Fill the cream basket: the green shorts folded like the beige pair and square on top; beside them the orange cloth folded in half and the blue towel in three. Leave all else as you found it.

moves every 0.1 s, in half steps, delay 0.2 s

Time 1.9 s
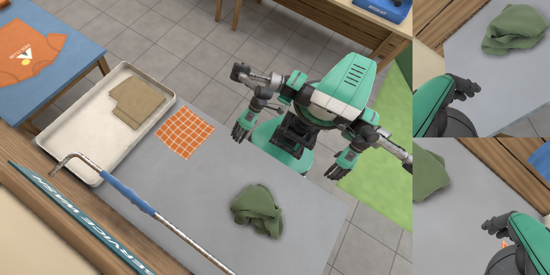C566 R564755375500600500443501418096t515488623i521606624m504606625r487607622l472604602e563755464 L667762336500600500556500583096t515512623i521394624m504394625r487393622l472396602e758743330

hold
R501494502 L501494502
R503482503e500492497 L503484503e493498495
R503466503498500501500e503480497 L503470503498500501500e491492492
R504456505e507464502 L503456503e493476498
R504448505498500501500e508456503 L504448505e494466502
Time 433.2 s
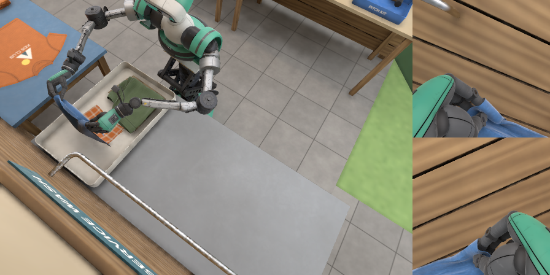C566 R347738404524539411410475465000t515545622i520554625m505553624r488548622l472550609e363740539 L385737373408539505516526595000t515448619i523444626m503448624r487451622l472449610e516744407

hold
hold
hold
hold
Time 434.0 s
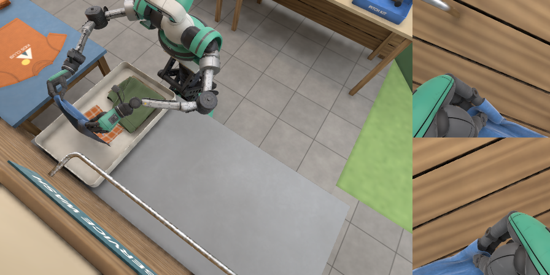C566 R347738404524539411410475465000t515545622i520554625m505553624r488548622l472550609e364740539 L385737373408539505516526595000t515448619i523444626m503448624r487451622l472449610e516744407

R492522494500504503500 L501522489498498501500
R491526489e503514492 L498526483498496501500
R488526486500504503500e504512486 L496528480497496500500
R484526485500506503500e505514482 L491524478497496500500
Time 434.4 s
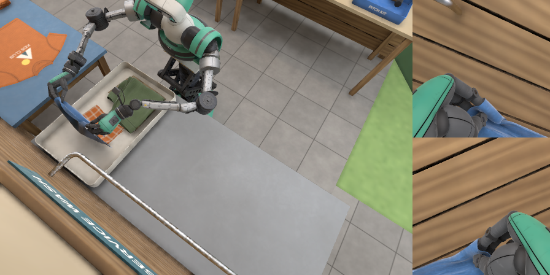C566 R346741403522539411410474466000t515545622i520554625m505553624r488548622l472550609e364742538 L385741372408539504515526595000t515448619i523444626m503448624r487451622l472449610e516746407

R480526480500506506500e509514476 L488524474496494498500
R477526477500506506500 L485526471496494498500
R475526474501506504500 L482526468496494498500
R473528473501506504500 L481526466496494498500
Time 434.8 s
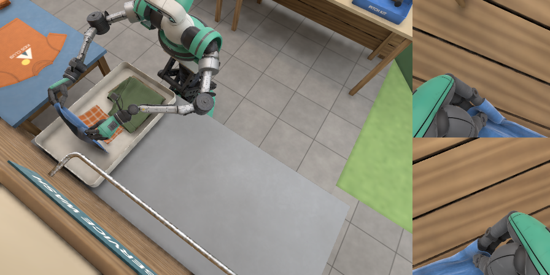C566 R343748398518540410409471469000t515545622i520554625m505553624r488548622l472550609e366746532 L381748367408540500512529595000t515448619i523444626m503448624r487451622l472449610e511750408

R473526473500506506500 L481526466496494498500
R475526477500506506500 L484526469496494498500
R476528479501506504500 L486528472494494500500
R477528480501506504500 L488528474494494500500e474510510
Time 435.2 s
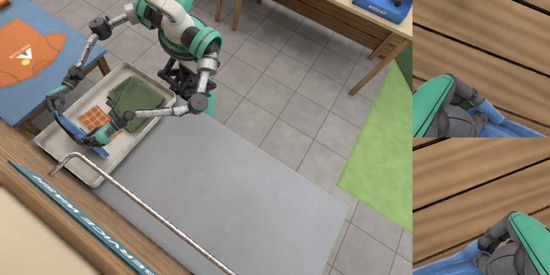C566 R338753392515540410410469471000t515545622i520554625m505553624r488548622l472550609e368748526 L377753361409541496510531595000t516448619i523444626m503448624r487451622l472449610e506752410

R477530480500506506500 L488530474496492498500e471508509
R476532479500506506500 L488530471496492498500
R476536479500506506500 L486536472496492498500
R477532480500506506500 L486536472493492498500
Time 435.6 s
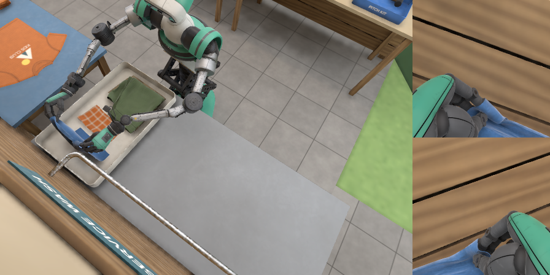C566 R334761387510541410410465474000t515545622i520554625m505552624r488548622l472550609e373753518 L373761356409541491506534594000t516448619i523444626m503448624r487451622l472449610e498755413

R477534483501506507500 L490534474493492498500
R477532483 L492532475496494498500
R478528484500506506500 L492530475496494498500
R480524486500506506500 L493528477496492498500
